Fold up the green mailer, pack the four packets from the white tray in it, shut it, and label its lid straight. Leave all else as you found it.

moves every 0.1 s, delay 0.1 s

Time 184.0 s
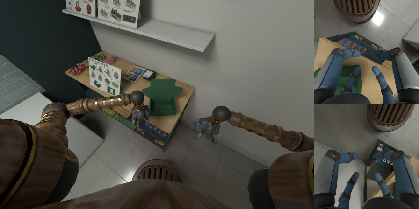C555 R584691321500600500435499576080t500450679i550500679m500550679r450500679e666604259 L473687345500600500427500431060t500540679i540500679m500460679r461500679e371619320 E505555

L498499498
L498499498
hold
hold
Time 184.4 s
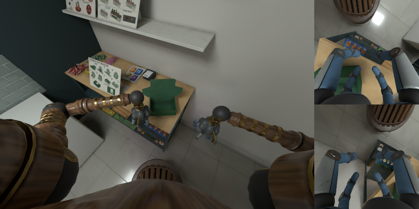C555 R584691321500600500435500576080t500450679i550500679m500550679r450500679e666604259 L472687344500600500427500431060t500540679i540500679m500460679r461500679e371619320 E505555

R499499499
R499495499e500494503 L499496499e500496501
R499489499e500487503 L499489499e500489501
R500482499e500482502 L499482499e501482501
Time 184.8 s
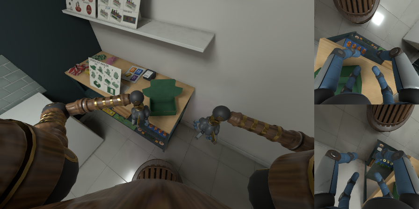C555 R584690321500600500435499576080t500450679i550500679m500550679r450500679e666604259 L472687344500600500427500431060t500540679i540500679m500460679r461500679e371620320 E505555

R500476498e500479501 L499476499e501478502
R499473499e501477502 L500473499e501477502
R499475499e500477502 L500475499e501478501
R499477499e500478502 L499478499e501478501
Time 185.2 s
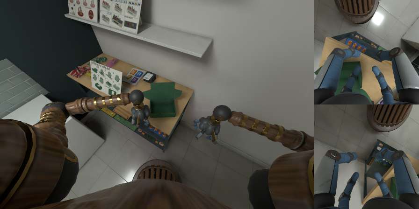C555 R584689321500600500435499576080t500450679i550500679m500550679r450500679e666603259 L472685344500600500427500432060t500540679i540500679m500460679r461500679e371618320 E505555

R499478499e500479502 L499479499e500479501
R499480499e499481502 L499480499e501480500
R499479499e499480501 L499479499e501479500
R500479499e499479501 L499479499e501479500
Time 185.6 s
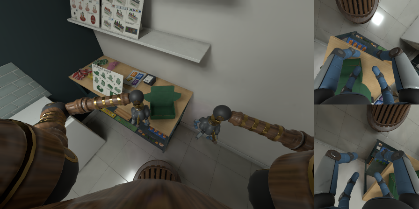C555 R583689321500600500435500576080t500450679i550500679m500550679r450500679e666604259 L472686344500600500427500431060t500540679i540500679m500460679r461500679e371620320 E505555

R500484499e499481501 L499484499e501480500
R499492499e499490502 L499492499e501488500
hold
hold
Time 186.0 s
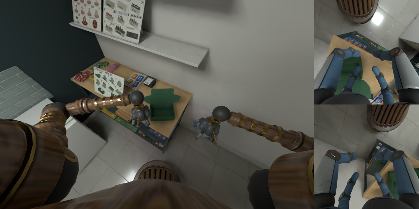C555 R584691321500600500435500576080t500450679i550500679m500550679r450500679e666604259 L472687344500600500427500431060t500540679i540500679m500460679r461500679e371619320 E505555

hold
hold
hold
B500502498
B502508494
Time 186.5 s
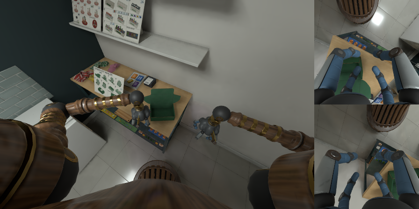C555 R584690321500600500435500576080t500450679i550500679m500550679r450500679e666604259 L472687344500600500427500431060t500540679i540500679m500460679r461500679e371619320 E505555

B503515490
B505522485
B507528480
B508535475
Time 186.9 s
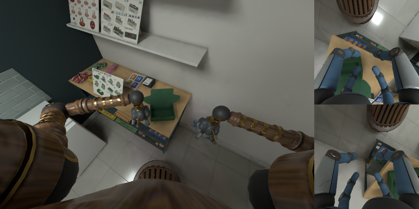C555 R583691322499600500435499576080t500450679i550500679m500550679r450500679e664604260 L471687344500600500427500431060t500540679i540500679m500460679r461500679e369619320 E505555

B509541471
B511546467
B513551463
B514555460
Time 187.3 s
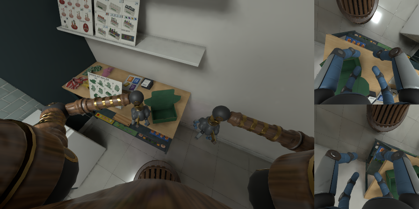C555 R583690322500600500435499576080t500450679i550500679m500550679r450500679e666604260 L472687344500600500427500431060t500540679i540500679m500460679r461500679e370619320 E505555

L499500500 B515559458
B516562455
B516565453
B517566452
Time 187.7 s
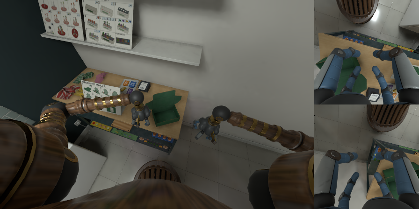C555 R583690322500600500435499576080t500450679i550500679m500550679r450500679e666604260 L472687345500600500427500431060t500540679i540500679m500460679r461500679e371619320 E505555

B517568451
B517568451
B517568451
B517566452
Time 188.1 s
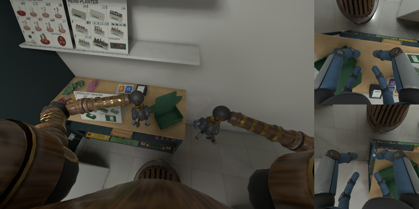C555 R584690322500600500435499576080t500450679i550500679m500550679r450500679e666604260 L472687345500600500427500431060t500540679i540500679m500460679r461500679e371619320 E505555

B517565453
B516562455
B515559457
B514556460
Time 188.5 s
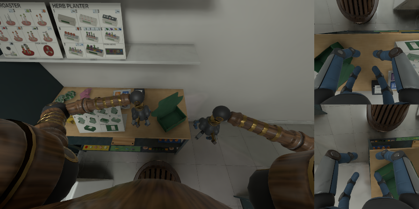C555 R584690322500600500435500576080t500450679i550500679m500550679r450500679e667604260 L472687344500600500427500431060t500540679i540500679m500460679r461500679e372619320 E505555

B513552463
B511546467
B509540471
B508535475
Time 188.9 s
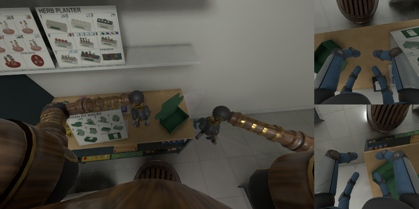C555 R584690321500600500435500576080t500450679i550500679m500550679r450500679e667604259 L473687344500600500427500431060t500540679i540500679m500460679r461500679e372619320 E505555

B507529479
B505522484
B503515489
B502509494
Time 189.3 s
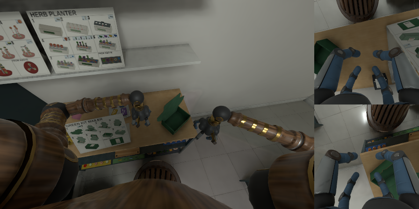C555 R584690321500600500435500576080t500450679i550500679m500550679r450500679e666604259 L473687344500600500427500431060t500540679i540500679m500460679r461500679e371619321 E505555

hold
hold
hold
hold
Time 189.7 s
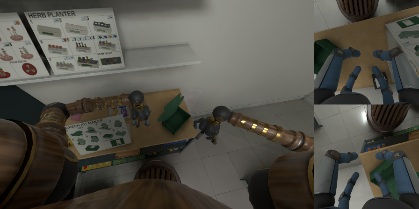C555 R584690321500600500435500576080t500450679i550500679m500550679r450500679e666604259 L472687344500600500427500431060t500540679i540500679m500460679r461500679e371619320 E505555

hold
hold
Lt500510500i493500501m500491500r507500501
hold
